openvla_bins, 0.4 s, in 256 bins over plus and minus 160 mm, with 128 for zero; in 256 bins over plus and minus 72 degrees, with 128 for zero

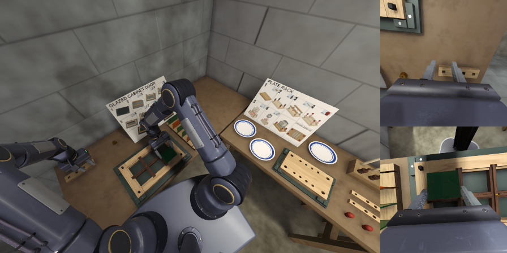R -147 154 782, 32 78 53, -71 57 -41, 84. L -563 218 698, 0 58 81, -71 57 -41, 39. Base. Camera 768, 0 -58 -81

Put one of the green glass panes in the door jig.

129 132 132 128 128 128 184 128 128 128 128 128 128 93 128 128 128
